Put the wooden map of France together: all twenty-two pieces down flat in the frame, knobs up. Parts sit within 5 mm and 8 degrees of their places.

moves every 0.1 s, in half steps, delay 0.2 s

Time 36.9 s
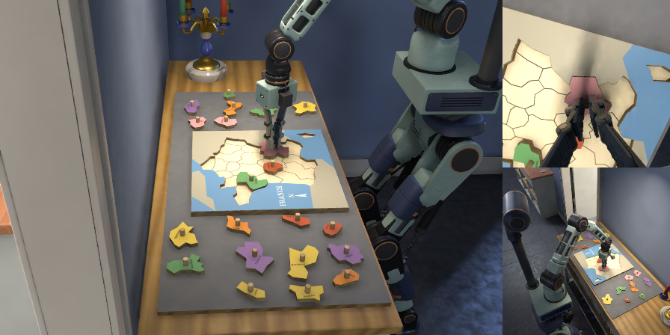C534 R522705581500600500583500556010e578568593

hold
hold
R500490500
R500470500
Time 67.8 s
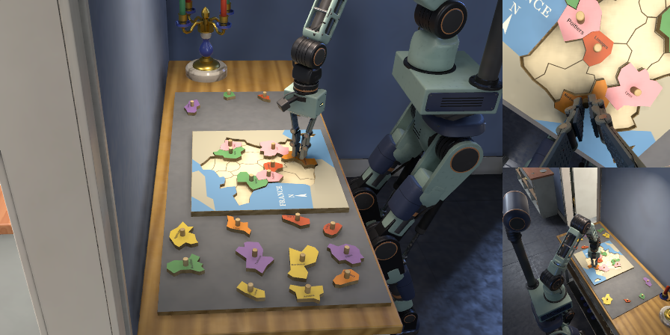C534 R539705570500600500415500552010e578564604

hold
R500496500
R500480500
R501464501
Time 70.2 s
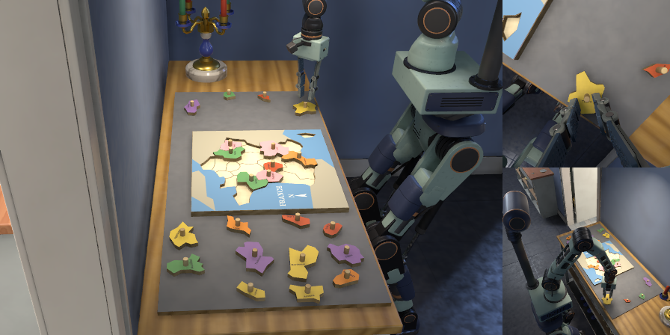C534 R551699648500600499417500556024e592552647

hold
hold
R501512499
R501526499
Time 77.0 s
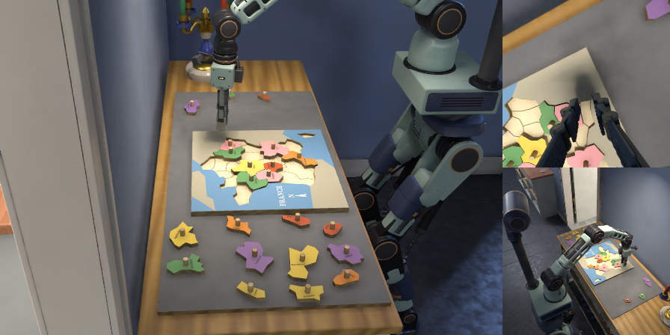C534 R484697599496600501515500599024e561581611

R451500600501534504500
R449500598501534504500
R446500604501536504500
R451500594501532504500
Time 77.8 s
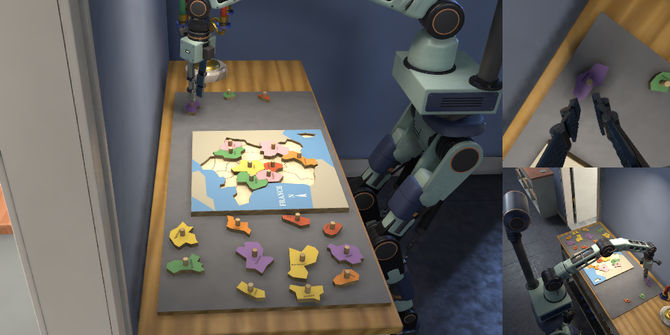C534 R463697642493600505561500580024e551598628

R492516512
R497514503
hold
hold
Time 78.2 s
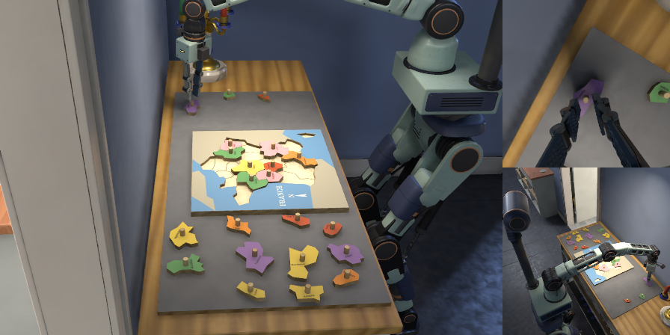C534 R460700647493600506566500575024e549605632

hold
hold
R501512499
R501526499500500503500
R500528500
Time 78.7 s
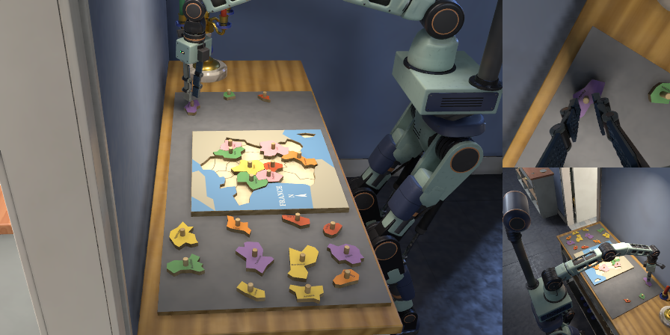C534 R460701647493600506566500576024e548606631

R500520500500500500475
R500512500
hold
hold
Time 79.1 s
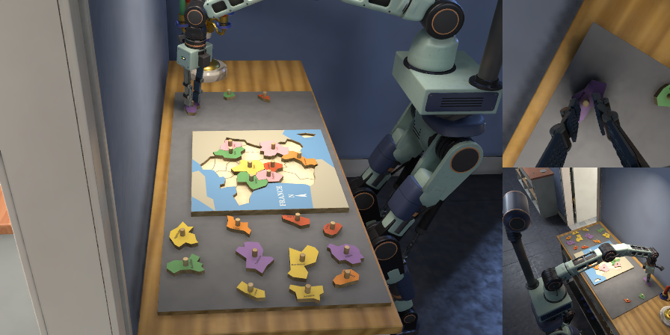C534 R460706647492599506566500576023e548607631

hold
hold
R500496500
R500476500
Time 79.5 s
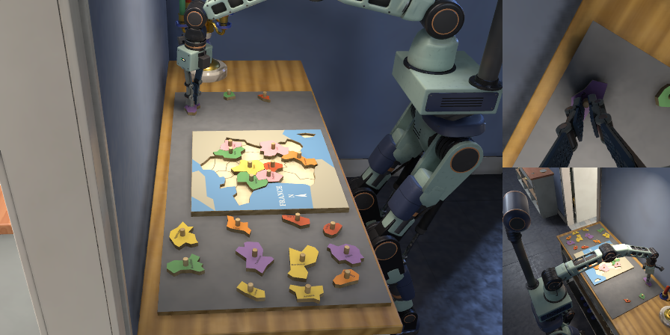C534 R460706647492599506566500575010e548608631

R501456499
R505448490500494500500
R507452478500484500500
R513466455500466500500
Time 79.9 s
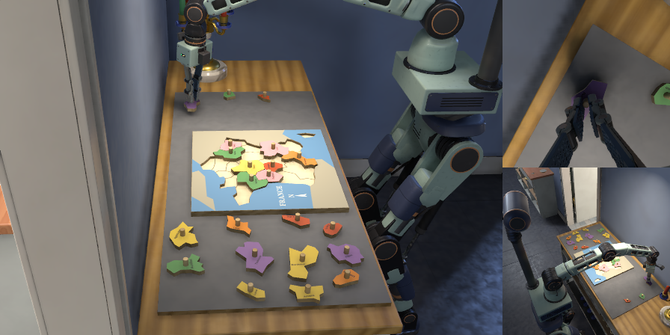C534 R460702647492599506566500575010e549605631

R521478434501448499500
R529488413501432499500
R535496399499422499500
R538500394499416499500
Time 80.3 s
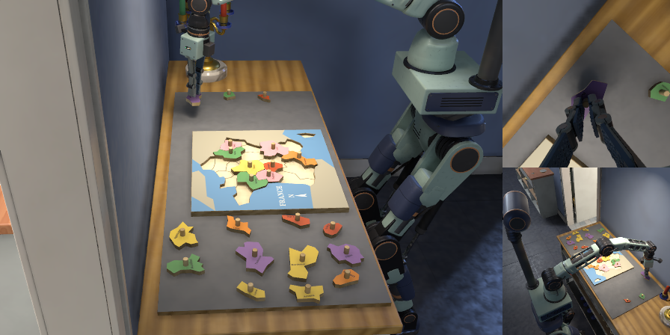C534 R463694638490599505545500589010e552594628

R538500391500414497500
R535500394500416497500
R534502392499416499500
R535500394497416500500
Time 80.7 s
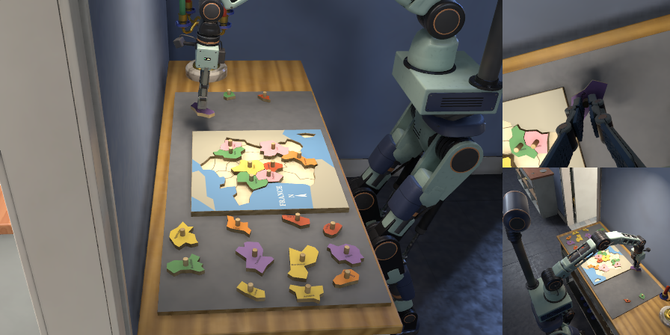C534 R471693614490599499484500599010e557585623

R537500392500416500500
R538500391500414500500
R535502394499418499500
R535502394499416499500
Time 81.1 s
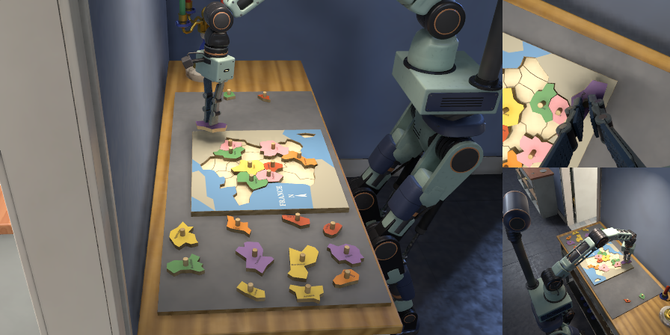C534 R479693591493600493427500569010e558584619

R538502394500416500500
R538500394500416500500
R535500391499414501500
R537502390497414500500
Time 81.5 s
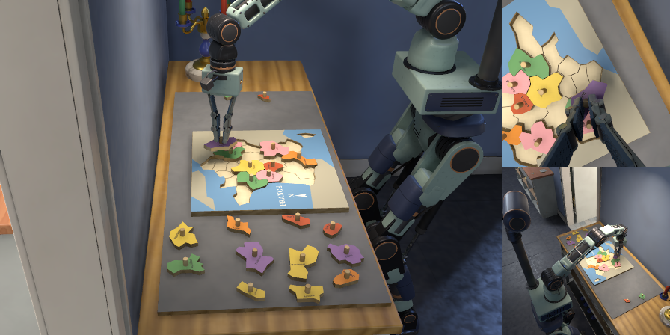C534 R487693567499600491401500512010e557587612

R537500392499416499500
R533500407500426500500
R529502419499436501500
R521510440499452501500
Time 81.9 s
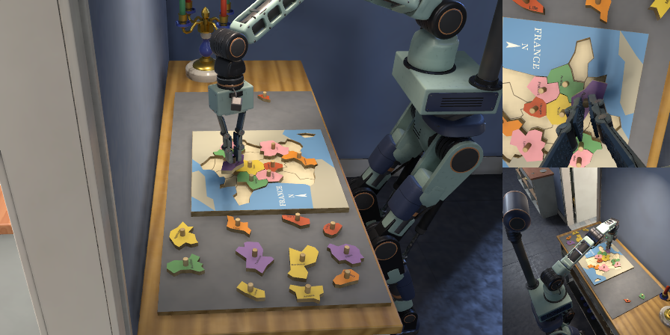C534 R495693544505599492414500450010e556596601

R514520460500468500500
R507526478499484499500
R503526492497494500500
R499516499499498501500
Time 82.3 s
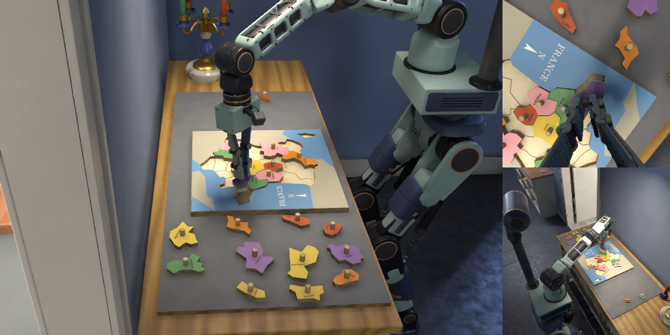C534 R500695530508600494438500421010e557605591

hold
hold
R500500500
hold
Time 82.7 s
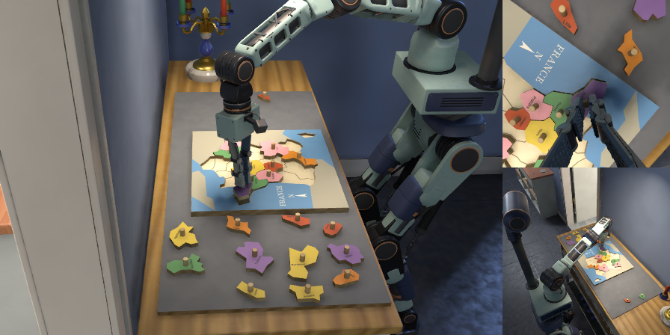C534 R500699529508599494441500419010e557607590

R500506500
R500510500
R500514500
R500514500
R500516500
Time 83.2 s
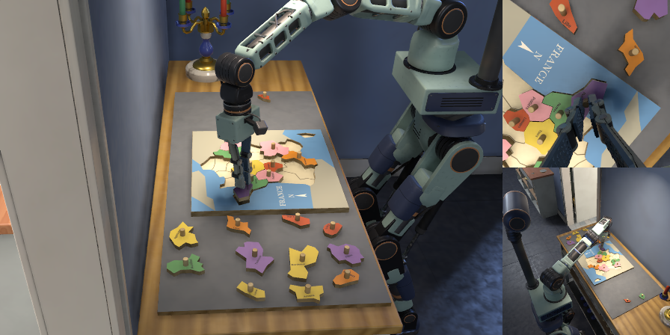C534 R500700529508599494441500419010e557608590

R501518501
R500512500
R500504500
hold
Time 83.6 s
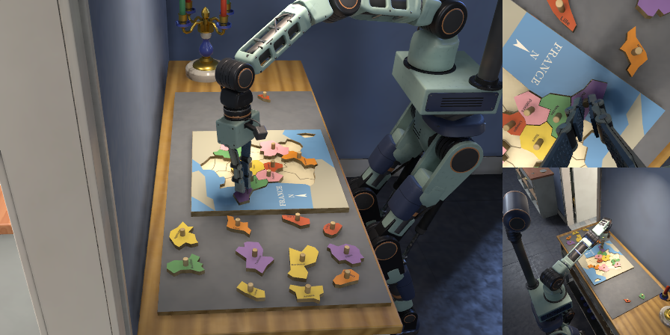C534 R500704529508599494441500419010e556609590

hold
R500502500500500500513
hold
hold
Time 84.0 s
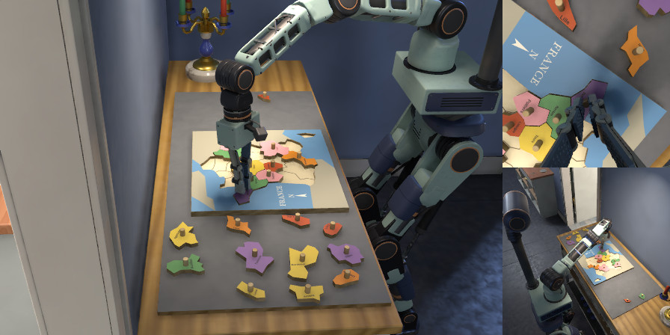C534 R500704529508599494441500419010e556610589

hold
hold
hold
R500490500
R500472500
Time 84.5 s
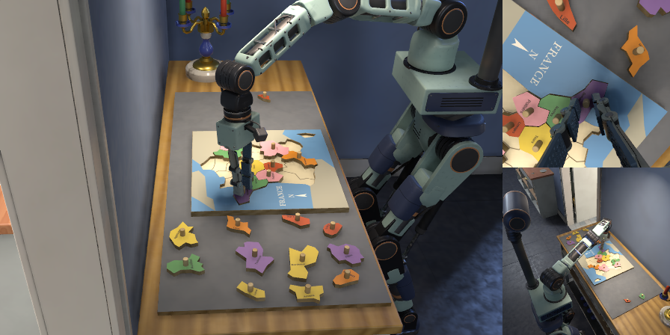C534 R500704529508599494441500419023e556610589

R500464506500502500500
R499472514500504500500
R497484535500510500500
R495492559500518500500e492458553
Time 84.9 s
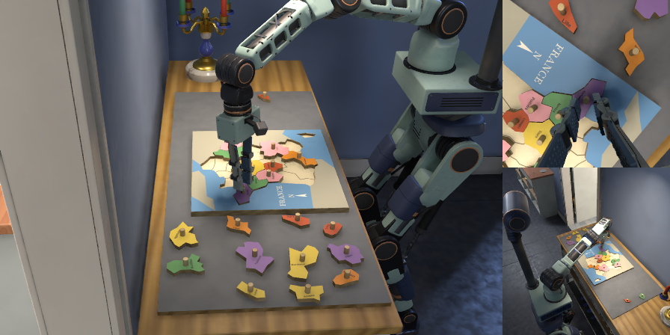C534 R500699529508600494440499420023e557606590

R491494585501526501500e493450569
R490496604501532501500
R490498616501536501500
R490500618503538500500
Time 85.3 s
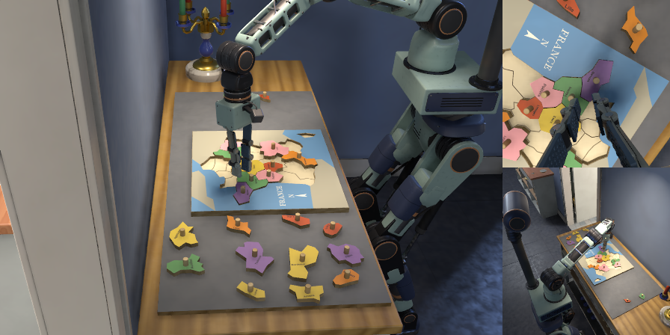C534 R499697541506600493431499428023e556597601

R490500618503536500500
R490498616503534500500
R490498618503536500500
R490500616503536500500
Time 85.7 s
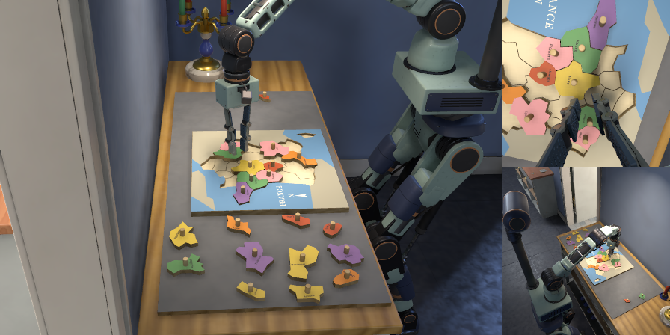C534 R497697566503600493414499449023e557586616

R490500616503536500500
R491498614503536500500
R491500617504536499500
R490500616504536499500
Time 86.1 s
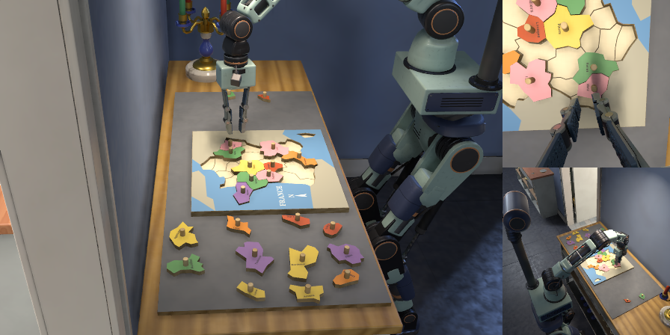C534 R495697592500600494403499475023e560580629

R488500617503536500500
R490498618503536500500
R491500614503536500500
R491500617504536499500
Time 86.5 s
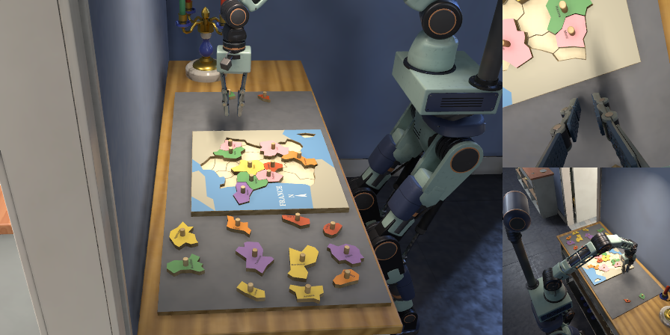C534 R493697618499600496400499503023e562577639

R491500614501534499500
R490500616503534500500
R491500609504534499500
R493500596504530499500
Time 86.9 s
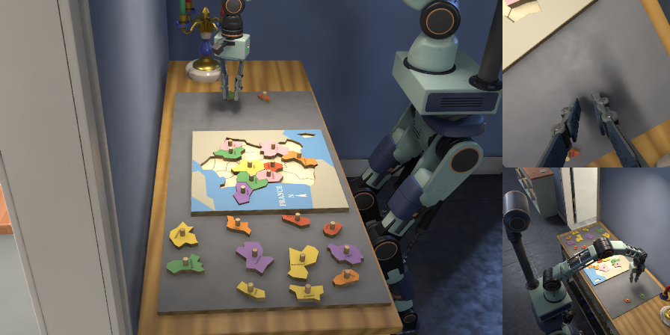C534 R491697644499600498404500529023e564578648

R493504575501522499500
R495510554500516500500
R497516532501510501500
R498518513503504500500
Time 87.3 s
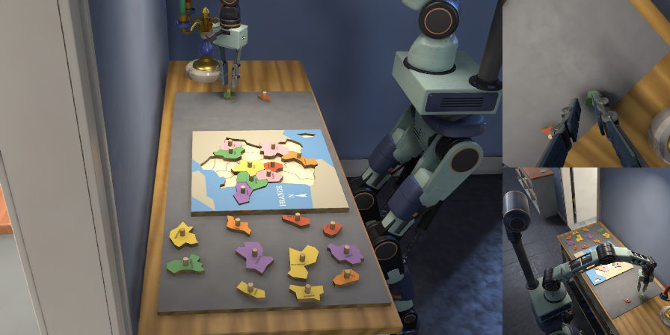C534 R489697665500600499413500550023e563582655

R500514503
R500508500500500500500
hold
hold
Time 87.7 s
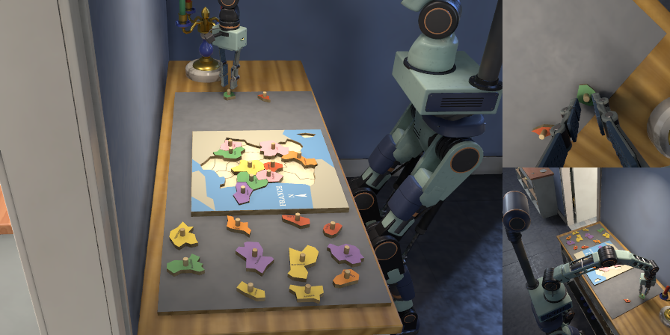C534 R489700669500600500416500554023e562585657

hold
R499512499
R497526500
R497528500
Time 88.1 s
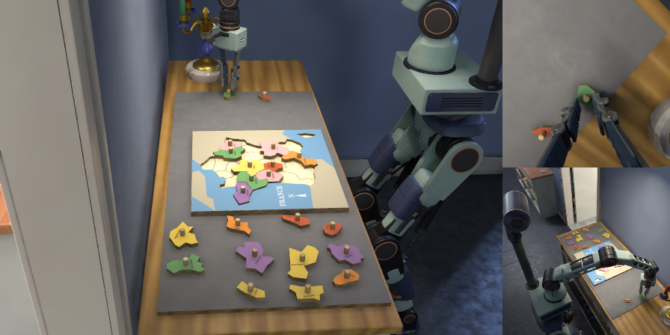C534 R489701669500600500416500554023e562585657

R500522500500500500476
R501510499
R501504499
hold
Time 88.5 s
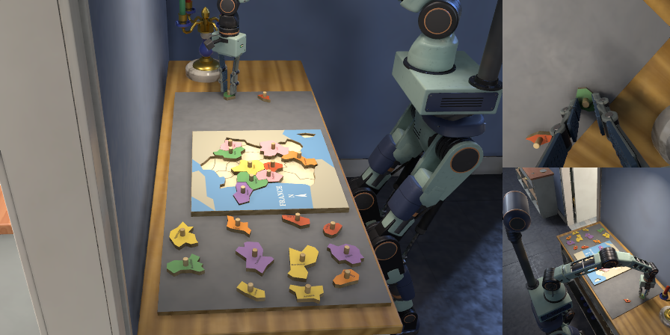C534 R488706669500600500416500554023e561588657

hold
hold
R500496500
R500478500
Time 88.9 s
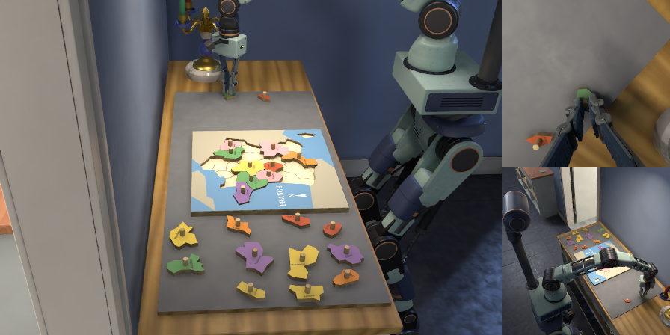C534 R489706669500600500416500554010e561588657

R499456499
R499448490500504500500
R501454477500510500500
R499464452500520500500
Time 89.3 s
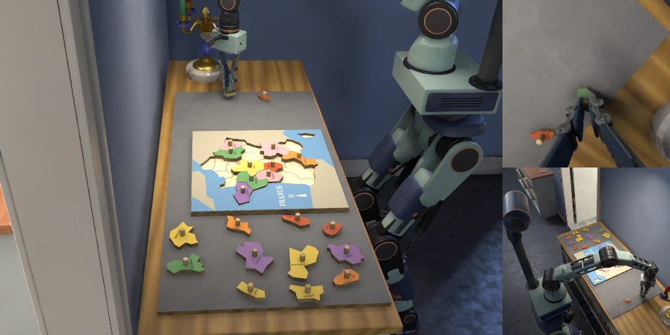C534 R488701669500600500416500554010e562585657

R500478426501530499500
R500490402501538499500
R499496390500544500500
R499500384500546500500
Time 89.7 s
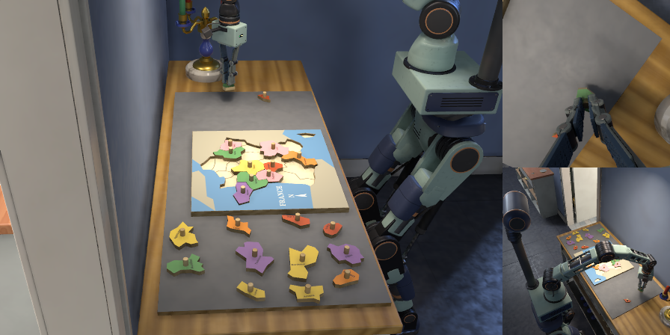C534 R488694659500600500425500566010e564579650

R499500384499546499500
R499500381499548499500
R499500381499548501500
R501500380499548501500
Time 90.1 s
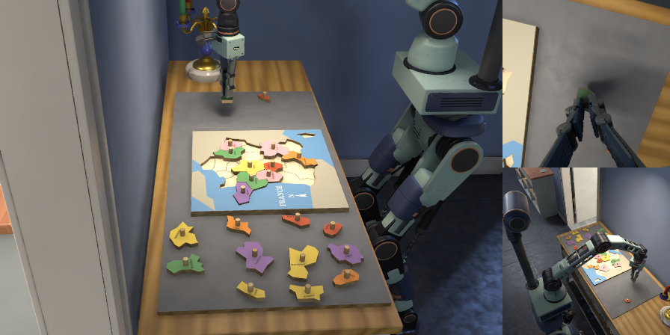C534 R488693634500600500451500587010e562577635

R501500380500548500500
R499500378500548500500
R498502380500548500500
R499500384500548500500
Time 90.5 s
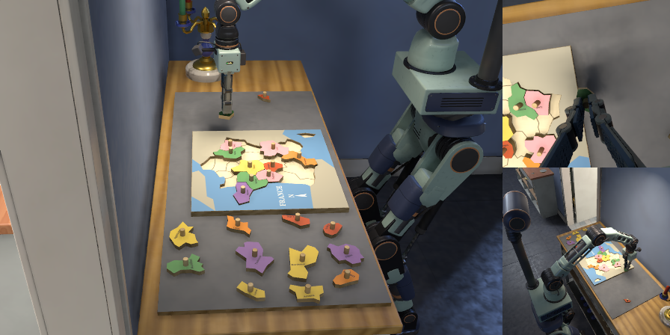C534 R488693608500600500486500599010e562577619

R500500383499548501500
R500500383499546501500
R500500383499546501500
R500500397499542501500
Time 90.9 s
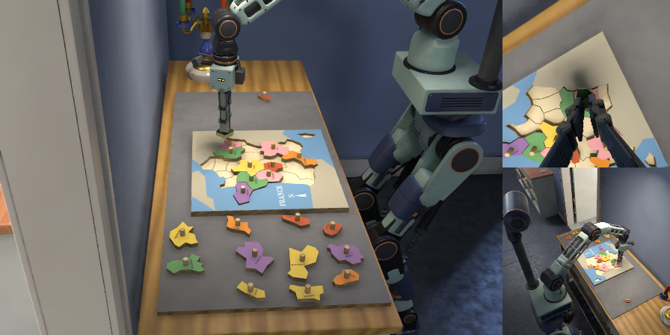C534 R488693581500600500522500597010e563583602

R499502411499536501500
R501512434500526500500
R500522456500518500500
R500528476499510501500
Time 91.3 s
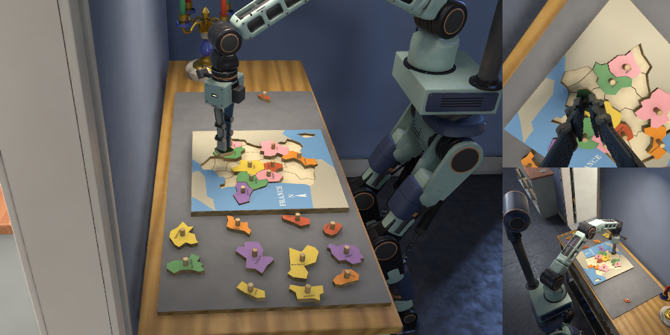C534 R488693558500600500552500586010e563591589

R499528493
R499518499
hold
hold
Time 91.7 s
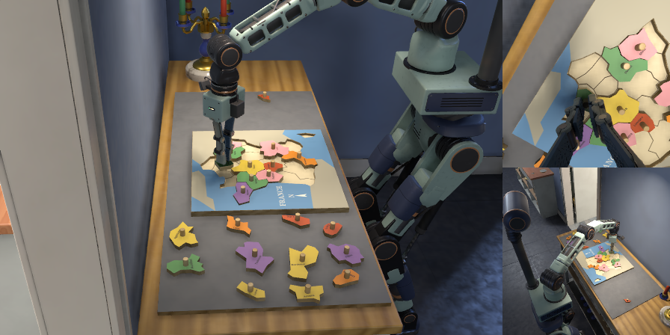C534 R488699552500600500559500581010e563597585

hold
R500504500
R500508500
R500512500
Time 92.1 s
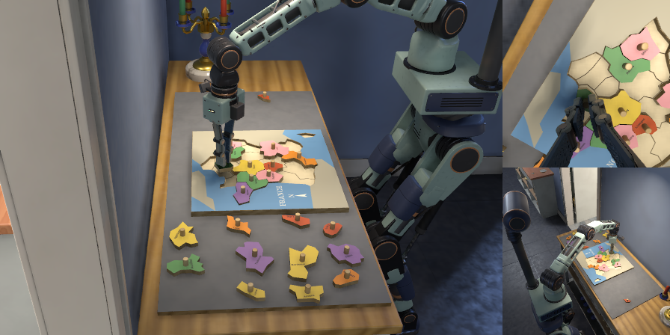C534 R488700552500600500559500581010e563597585

R500514500
R500516500
R500518500
hold
